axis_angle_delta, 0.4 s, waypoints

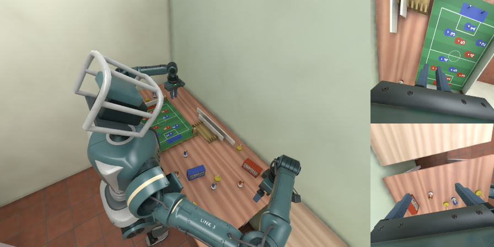R 461 -390 208, 0 1 -100, -100 -3 0, 110. L 458 394 205, 0 -1 -100, -100 -6 0, 19. Base. Camera 5 -456 925, 38 58 -72, 85 -53 1

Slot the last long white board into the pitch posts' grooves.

right position: 0.0 0.1 0.1; rotation: -0.99 -0.10 0.11 0.1
left position: 0.0 0.1 -0.1; rotation: -1.00 0.03 -0.07 0.1; gripper: 1.9
base: 0.3 5.8 0.1
